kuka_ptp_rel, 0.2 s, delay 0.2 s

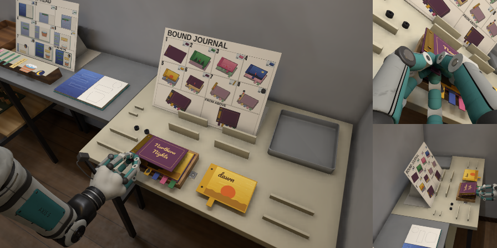R joints -51 34 137 27 -72 104, 493 360 78, 89 41 -17, 35 -89 -30, 6, tips 0 -11 145, 5 -1 146, 8 9 145, -6 8 145, -9 -3 144. Torso joints 579. Base. Camera 347 -121 703, 41 56 -72, 78 -62 -3

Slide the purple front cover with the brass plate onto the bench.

PTP_REL {A1 -4.51, A2 0.67, A3 -2.72, A4 5.20, A5 1.18, A6 -2.44}
GRIP(27.7)
SET_thumb({thumb_x 0.0, thumb_y 2.1, thumb_z -2.0})
SET_index({index_x -3.1, index_y 1.1, index_z -5.1})
SET_middle({middle_x -2.0, middle_y -2.0, middle_z -4.0})
SET_ring({ring_x 2.1, ring_y -2.0, ring_z -4.0})
SET_little({little_x 3.1, little_y 0.1, little_z -4.0})
